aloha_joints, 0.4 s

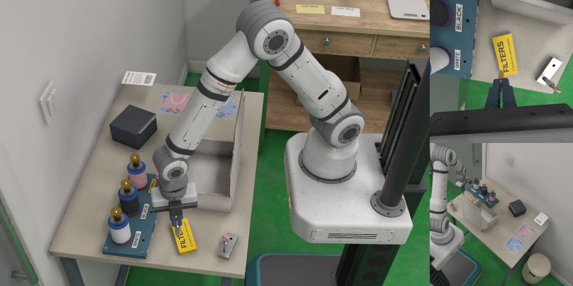R joints -24 31 118 0 31 104, 478 188 119, -1 0 -100, -98 -18 1, 4. Torso joints 596. Base. Camera 361 985 1182, 1 -72 -70, -100 -2 0
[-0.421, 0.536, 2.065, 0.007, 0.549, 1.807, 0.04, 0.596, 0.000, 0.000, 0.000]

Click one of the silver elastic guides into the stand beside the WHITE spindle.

[-0.339, 0.667, 1.831, -0.004, 0.651, 2.004, 0.00, 0.596, 0.000, 0.000, 0.000]
